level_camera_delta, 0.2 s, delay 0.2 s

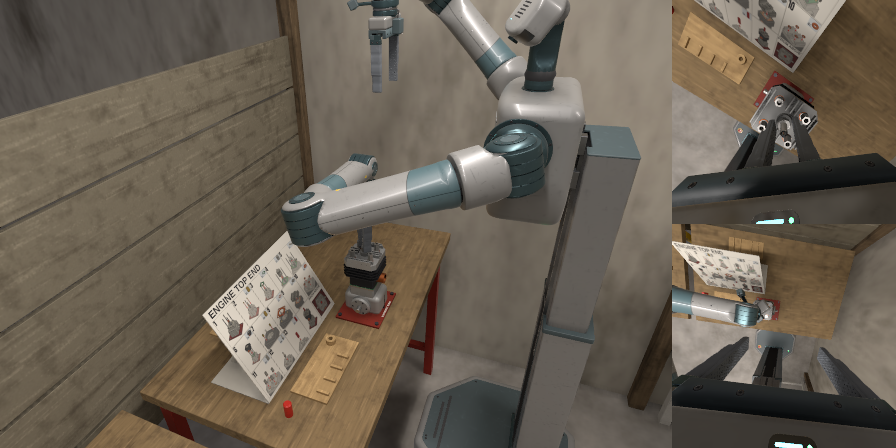R 120 272 1228, 0 100 0, 41 0 91, 128. L 43 733 1119, 0 100 0, -32 0 95, 30. Base. Camera 977, -3 50 86, 100 6 0

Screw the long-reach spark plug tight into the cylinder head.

R500500500 L500500500500498501470 B500500500
